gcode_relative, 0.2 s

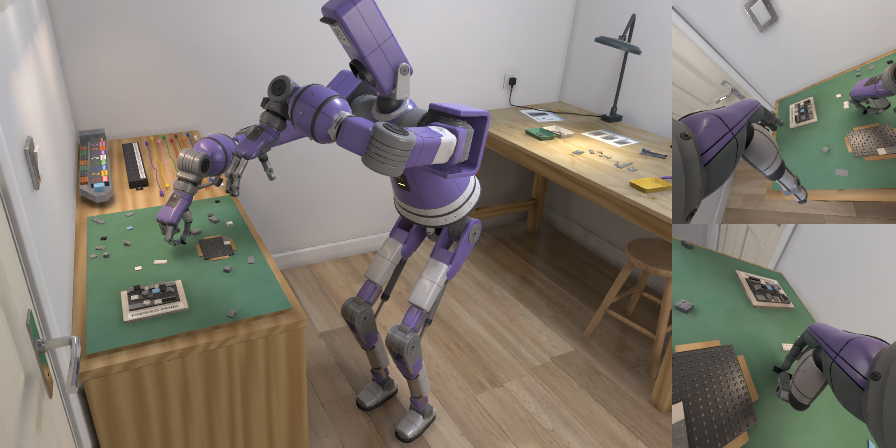R 634 -255 33, 0 0 -100, 95 31 0, 0, tips 17 35 106, 19 54 108, 7 45 63, -10 43 56. L 532 -39 250, 0 0 -100, -100 0 0, 96, tips 15 12 123, 21 -106 124, 4 -106 125, -13 -107 122. Base. Camera 1205 1005 766, -60 -66 -46, -74 67 0

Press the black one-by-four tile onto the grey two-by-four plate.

T1 G91 G1 X-34.6 Y9.2 Z-1.2 A0.9 B0.5 C-11.5 S0.0
